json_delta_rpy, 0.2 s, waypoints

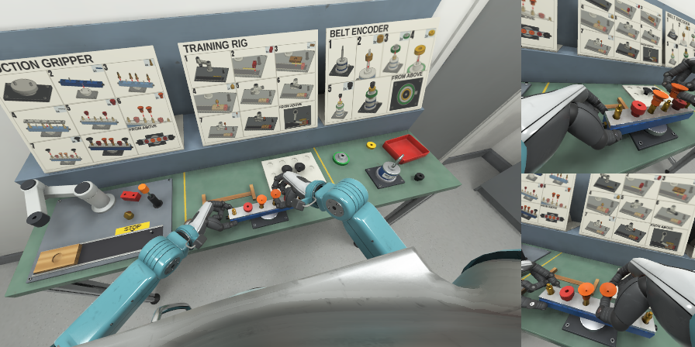R 369 -126 100, 6 54 -84, 99 -11 0, 4, tips 18 33 106, 19 59 108, 6 45 63. L 367 4 45, 0 -79 -62, -100 -1 0, 17, tips 15 -25 124, 14 -69 125, 6 -45 63. Base. Head -14 54. Camera 106 -18 615, 56 -14 -81, -25 -97 0

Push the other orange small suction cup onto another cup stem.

{"right": {"position": {"x": 0.4, "y": 0.5, "z": -5.3}, "rotation": {"roll": 0.0, "pitch": 0.1, "yaw": 0.2}, "grip": 0.00, "thumb": {"thumb_x": 0.0, "thumb_y": 6.6, "thumb_z": -3.4}, "index": {"index_x": 1.6, "index_y": -9.9, "index_z": -5.5}, "middle": {"middle_x": 0.0, "middle_y": 0.1, "middle_z": 0.0}}, "left": {"position": {"x": -0.3, "y": 0.3, "z": 0.5}, "rotation": {"roll": 0.1, "pitch": 0.3, "yaw": -0.1}, "grip": 0.02, "thumb": {"thumb_x": 3.5, "thumb_y": -35.7, "thumb_z": -14.0}, "index": {"index_x": 6.6, "index_y": 36.4, "index_z": -15.9}, "middle": {"middle_x": 0.0, "middle_y": -0.1, "middle_z": 0.0}}, "base": {"forward": -0.6, "left": 0.4, "turn_left": 0.0}, "head": {"pan": -0.5, "tilt": -0.3}}
